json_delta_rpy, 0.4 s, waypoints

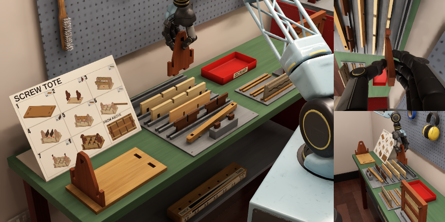R 778 -560 228, 9 -16 -98, 99 -13 11, 6, tips 0 -17 175, 30 12 178, 0 12 178, -30 13 178. Camera -74 1000 1043, 43 -73 -54, -86 -50 0

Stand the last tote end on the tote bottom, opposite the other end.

{"arm": {"position": {"x": -103.2, "y": 124.7, "z": -4.0}, "rotation": {"roll": 0.3, "pitch": 0.4, "yaw": 26.0}, "grip": 0.00, "thumb": {"thumb_x": 0.0, "thumb_y": 23.7, "thumb_z": -12.4}, "index": {"index_x": 0.0, "index_y": -12.9, "index_z": -5.1}, "middle": {"middle_x": 0.0, "middle_y": -12.5, "middle_z": -5.0}, "ring": {"ring_x": 0.0, "ring_y": -13.1, "ring_z": -5.1}}}
